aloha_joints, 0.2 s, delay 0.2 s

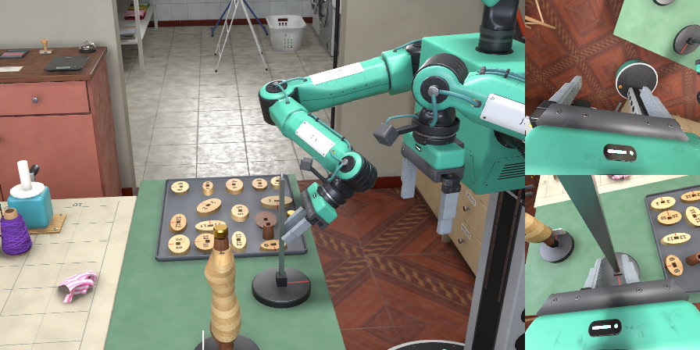R joints 78 10 -99 112 31 -102 110, 545 40 979, 72 -11 -68, -15 -99 0, 34. L joints 149 75 -126 117 112 -103 40, 431 417 1227, 0 0 -100, 0 -100 0, 110. Torso joints 690. Base. Camera 906 1199 1714, -23 -87 -44, -97 26 -1
[2.604, 1.309, -2.199, 2.047, 1.957, -1.799, 0.702, 1.00, 1.365, 0.176, -1.729, 1.952, 0.544, -1.778, 1.918, 0.31, 0.690, 0.000, 0.000, 0.000]

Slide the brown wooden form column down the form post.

[2.603, 1.307, -2.199, 2.049, 1.957, -1.797, 0.705, 1.00, 1.342, 0.220, -1.750, 2.098, 0.537, -1.859, 1.991, 0.37, 0.690, 0.000, 0.000, 0.000]
